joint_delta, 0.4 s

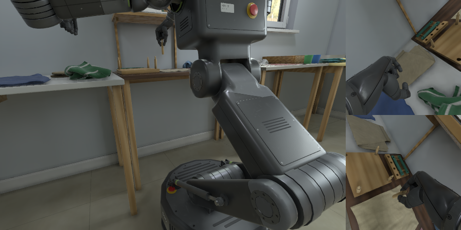R joints 99 22 -74 98 -112 77 -140, 528 30 948, 0 0 -100, 80 59 0, 3, tips 15 33 124, 16 57 126, 6 45 63, -10 43 56, -22 42 51. L joints 27 78 15 99 84 -87 -2, 448 501 972, 0 0 -100, -98 17 0, 20, tips 16 -22 107, 17 -72 107, 6 -44 74, -10 -40 66, -21 -39 60. Torso joints 185. Base. Camera -510 427 848, 87 -38 -32, -41 -91 -3

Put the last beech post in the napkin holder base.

R515398484444484498522497t502510497i501491497m500500501r500500500l500500500 L500500500501500500501499t500500500i500500500m500500499r500500500l500500500 B500500500
